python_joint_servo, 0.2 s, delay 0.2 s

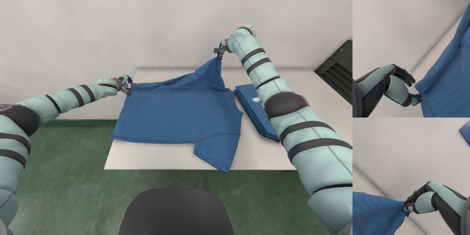R joints 78 31 -24 50 45 -66 42, 792 -233 194, 32 -1 -95, 95 -4 32, 0, tips 13 34 106, 18 43 106, 3 40 106. L joints 73 55 -77 70 29 -29 82, 730 280 47, 41 -3 -91, -91 7 -41, 30, tips 13 -18 105, 18 -60 105, 4 -61 105. Torso joints 207. Base. Head 0 45. Camera 163 0 517, 58 0 -82, 0 -100 0
right.servo_j([1.354, 0.545, -0.422, 0.870, 0.783, -1.152, 0.734])
right.gripper.move(0.000)
right.move_thumb(0.013, 0.034, 0.106)
right.move_index(0.018, 0.043, 0.106)
right.move_middle(0.003, 0.040, 0.106)
left.servo_j([1.266, 0.966, -1.342, 1.220, 0.506, -0.501, 1.439])
left.gripper.move(0.030)
left.move_thumb(0.013, -0.018, 0.105)
left.move_index(0.018, -0.060, 0.105)
left.move_middle(0.004, -0.061, 0.105)
torso.move(0.207)
base.move(0.000, 0.000, 0.000)
head.move(-0.002, 0.784)

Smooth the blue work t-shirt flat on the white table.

right.servo_j([1.426, 0.536, -0.428, 0.749, 0.769, -1.059, 0.661])
right.move_thumb(0.020, 0.079, 0.075)
right.move_index(0.014, 0.014, 0.088)
right.move_middle(0.005, 0.024, 0.096)
left.servo_j([1.304, 1.075, -1.372, 1.373, 0.554, -0.562, 1.478])
left.move_thumb(0.013, -0.017, 0.105)
left.move_middle(0.004, -0.062, 0.105)
head.move(-0.002, 0.782)
